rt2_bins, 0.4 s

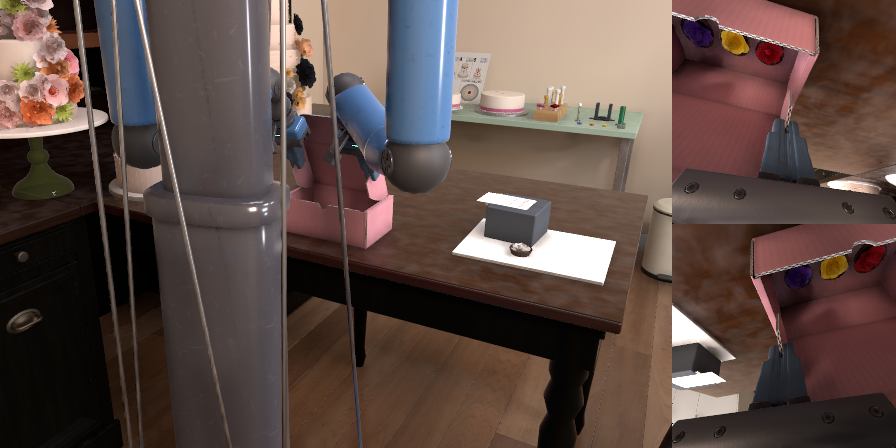R 446 -94 959, 54 -14 -83, 29 96 2, 2. L 492 89 959, 55 -13 -83, 19 98 -2, 2. Base. Camera -796 -325 1313, 91 23 -35, 25 -97 1

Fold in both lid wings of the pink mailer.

0 115 130 106 108 70 135 244 115 132 106 118 70 124 244 128 128 128
